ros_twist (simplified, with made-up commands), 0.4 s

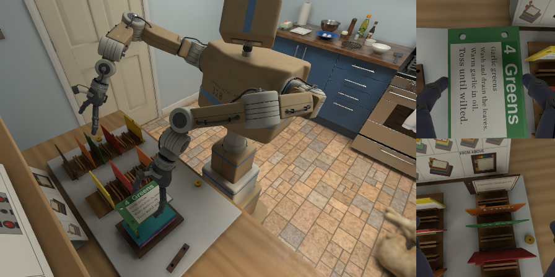R 568 -345 224, 58 -2 -82, -13 -99 -6, 126, tips 0 -92 135, 0 91 135. L 585 77 157, 52 -9 -85, 1 -99 11, 98, tips 0 57 147, 0 -57 147. Base. Camera 743 478 786, -55 -50 -67, -70 72 4

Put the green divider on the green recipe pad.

right_twist: {linear: {x: 0.024, y: -0.050, z: -0.139}, angular: {x: -0.14, y: -0.08, z: 0.25}}
right_gripper: {position: 0.126}
right_thumb: {thumb_x: 0.000, thumb_y: 0.000, thumb_z: 0.000}
right_index: {index_x: 0.000, index_y: 0.000, index_z: 0.000}
left_twist: {linear: {x: 0.003, y: 0.011, z: -0.050}, angular: {x: 0.19, y: 0.09, z: -0.03}}
left_gripper: {position: 0.083}
left_thumb: {thumb_x: 0.000, thumb_y: 0.000, thumb_z: 0.000}
left_index: {index_x: 0.000, index_y: 0.000, index_z: 0.000}
cmd_vel: {linear: {x: 0.000, y: 0.000}, angular: {z: 0.000}}
